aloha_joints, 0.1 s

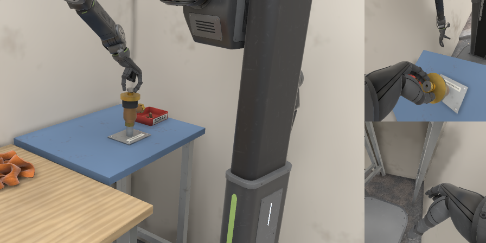R joints -19 10 -3 29 -32 29 59, 106 -242 635, -7 36 -93, 98 -15 -13, 81, tips 13 -10 103, 18 89 104, 3 90 105, -11 90 102, -24 88 86. L joints 91 30 -127 98 110 -35 -52, 434 81 1013, 4 19 -98, 20 96 20, 29, tips 13 -18 105, 20 -60 105, 5 -60 105, -8 -35 54, -19 -33 49. Torso joints 931. Base. Camera -701 929 1402, 67 -66 -34, -69 -72 6
[1.587, 0.530, -2.214, 1.705, 1.924, -0.606, -0.899, 0.36, 0.013, -0.018, 0.105, 0.020, -0.060, 0.105, 0.005, -0.060, 0.105, -0.008, -0.035, 0.054, -0.019, -0.033, 0.049, -0.336, 0.176, -0.057, 0.514, -0.559, 0.509, 1.029, 1.00, 0.013, -0.010, 0.103, 0.018, 0.089, 0.104, 0.003, 0.090, 0.105, -0.011, 0.090, 0.102, -0.024, 0.088, 0.086, 0.931, 0.000, 0.000, 0.000]

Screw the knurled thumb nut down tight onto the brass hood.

[1.655, 0.546, -2.317, 1.847, 1.376, -0.413, 0.099, 0.36, 0.013, -0.018, 0.105, 0.020, -0.059, 0.105, 0.005, -0.059, 0.105, -0.008, -0.034, 0.055, -0.018, -0.034, 0.049, -0.339, 0.177, -0.059, 0.521, -0.559, 0.506, 1.033, 1.00, 0.013, -0.010, 0.103, 0.018, 0.089, 0.104, 0.003, 0.090, 0.105, -0.011, 0.090, 0.102, -0.024, 0.088, 0.086, 0.931, 0.000, 0.000, 0.000]
